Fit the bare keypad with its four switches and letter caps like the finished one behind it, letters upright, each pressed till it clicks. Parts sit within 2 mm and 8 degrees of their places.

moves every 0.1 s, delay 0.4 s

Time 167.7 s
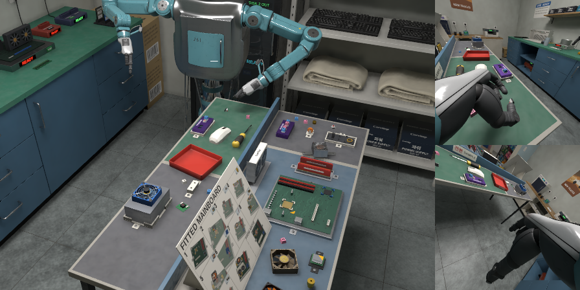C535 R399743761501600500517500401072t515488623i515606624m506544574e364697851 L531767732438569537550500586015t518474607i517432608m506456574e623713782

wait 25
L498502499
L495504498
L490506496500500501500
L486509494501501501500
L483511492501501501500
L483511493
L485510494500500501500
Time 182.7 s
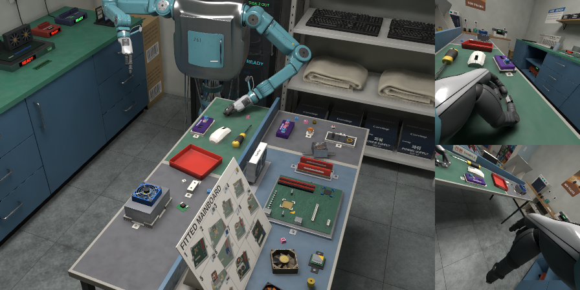C535 R399743761501600500517500401072t515488623i515606624m506544574e364697851 L518785726428562531540500592015t518474607i517432608m506456574e612737782

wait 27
Lt500496500i500503500
Lt500495499i500505500
hold
Lt500497500i501505500
Li501505500
Li501505500
Lt500498500i500505500
Lt500497500i500505500
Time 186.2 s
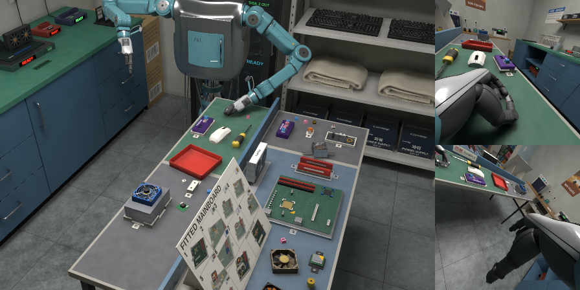C535 R399743761501600500517500401072t515488623i515606624m506544574e364697851 L518785726428562531540500592008t518469606i518437608m506456574e612737782

Lt500496500i500505500
Lt500499499i500502499
Lt500497497i501504497m500500498
Lt500495496i501506495m500500497
Lm500500497
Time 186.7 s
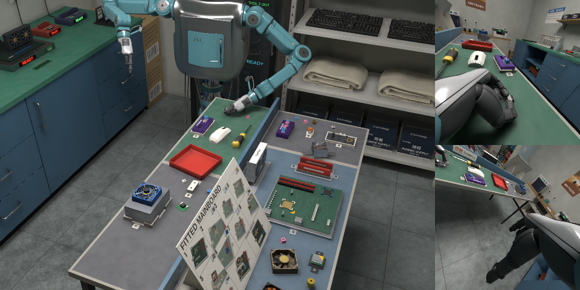C535 R399743761501600500517500401072t515488623i515606624m506544574e364697851 L518785726428562531540500592003t518467607i518443609m506456574e612737782

L500497500i501506496m500500497
L500493500m500500497
L500489500500499500500m500500497
L500488500
L500489500m500500497
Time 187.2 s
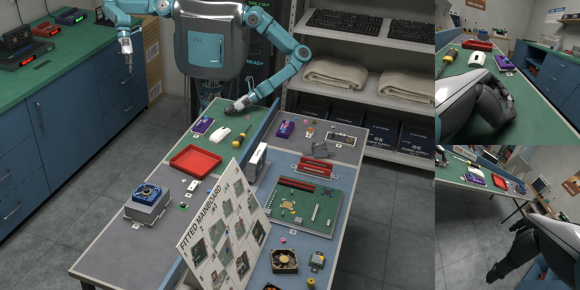C535 R399743761501600500517500401072t515488623i515606624m506544574e364697851 L518785726428562531540500592003t518467607i518442608m506456572e612737782

L500492499
L499495499499501498500
L499498499498501494500m500500497
L499499499496500489500
L499498498493500485500
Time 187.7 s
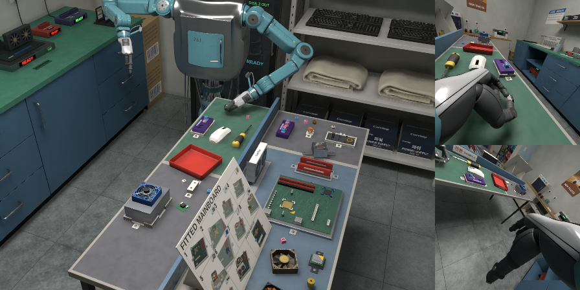C535 R399743761501600500517500401072t515488623i515606624m506544574e364697851 L518780726428562531539500592003t518467607i518442608m506456567e614734781

L498498496491500481500m500499498
L497498495490500477500
L497497494489500474500
L497498494487500472500
L497498494486500470500
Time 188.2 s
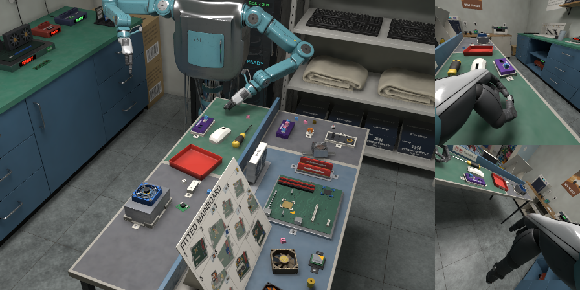C535 R399743761501600500517500401072t515488623i515606624m506544574e364697851 L518779726438573527540499592003t518467607i518442608m507456564e615731778

L496499494486500468500e464517473
L496500494486500468500
L496500494486500468500
L497501495487499469500
L497501496488499470500
